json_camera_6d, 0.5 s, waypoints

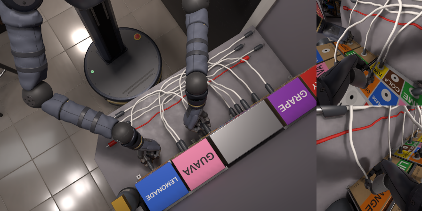R -37 222 1045, 8 89 45, 73 -36 58, 4, tips 13 33 124, 16 59 125, 7 45 63, -10 43 56, -22 42 50. L 174 78 994, 67 51 53, 73 -55 -40, 4, tips 14 -33 124, 16 -59 125, 6 -45 62, -10 -43 56, -22 -42 51. Camera 1117, 0 -20 -98
{"right": {"position": [-0.037, 0.222, 1.045], "rotation": [-0.682, -0.283, 0.674, 0.727, -0.360, 0.585], "gripper": 0.004, "thumb": [0.013, 0.033, 0.124], "index": [0.016, 0.059, 0.125], "middle": [0.007, 0.045, 0.063], "ring": [-0.010, 0.043, 0.056], "little": [-0.022, 0.042, 0.050]}, "left": {"position": [0.174, 0.078, 0.994], "rotation": [-0.090, -0.660, 0.746, 0.733, -0.551, -0.400], "gripper": 0.004, "thumb": [0.014, -0.033, 0.124], "index": [0.016, -0.059, 0.125], "middle": [0.006, -0.045, 0.062], "ring": [-0.010, -0.043, 0.056], "little": [-0.022, -0.042, 0.051]}}

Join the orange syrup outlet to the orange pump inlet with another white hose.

{"right": {"position": [-0.041, 0.214, 1.048], "rotation": [-0.680, -0.279, 0.678, 0.729, -0.358, 0.584], "gripper": 0.008, "thumb": [0.013, 0.030, 0.124], "index": [0.016, 0.063, 0.125], "middle": [0.007, 0.045, 0.063], "ring": [-0.010, 0.043, 0.055], "little": [-0.021, 0.042, 0.050]}, "left": {"position": [0.168, 0.067, 0.998], "rotation": [-0.089, -0.659, 0.747, 0.730, -0.554, -0.401], "gripper": 0.008, "thumb": [0.014, -0.030, 0.124], "index": [0.016, -0.063, 0.126], "middle": [0.006, -0.045, 0.063], "ring": [-0.010, -0.042, 0.056], "little": [-0.022, -0.042, 0.051]}}
